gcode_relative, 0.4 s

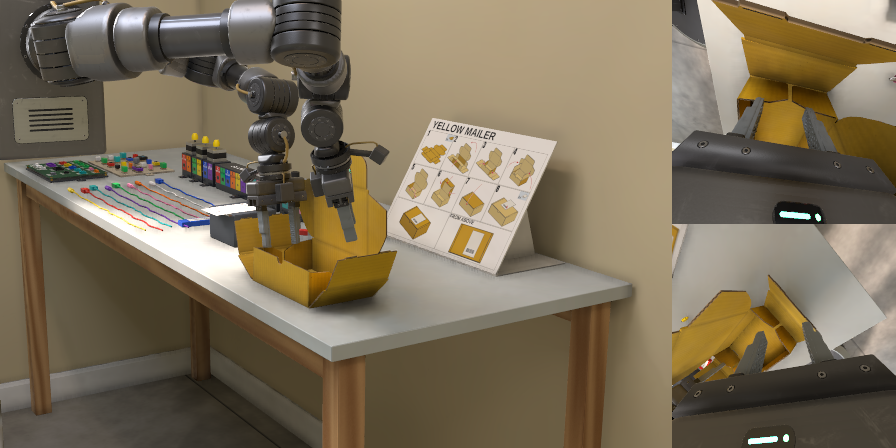R 535 -257 162, 32 15 -94, -34 -90 -26, 50. L 503 14 77, 3 -18 -98, 99 17 0, 55. Base. Camera -184 -1917 595, 37 90 -23, 92 -38 1

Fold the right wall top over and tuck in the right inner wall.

T1 G91 G1 X54.3 Y-60.9 Z-31.1 A-15.3 B-11.3 C23.3 S50.3
T2 G91 G1 X0.0 Y0.0 Z0.0 A0.0 B0.0 C0.0 S54.3
